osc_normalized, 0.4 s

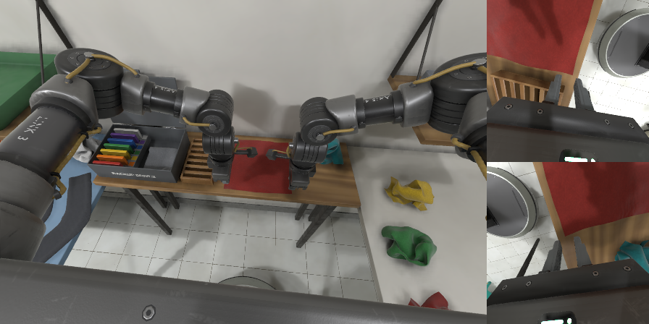R 481 -117 79, 11 0 -99, 99 0 11, 25. L 481 101 81, 11 0 -99, -99 0 -11, 25. Base. Head 6 55. Camera 115 7 680, 58 6 -81, 10 -99 0

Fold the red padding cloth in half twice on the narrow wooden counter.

[0.000, 0.000, 0.000, 0.000, 0.000, 0.000, 0.54, 0.000, 0.000, 0.000, 0.000, 0.000, 0.000, 0.53, 0.006, 0.000, 0.000, 0.000, 0.000]
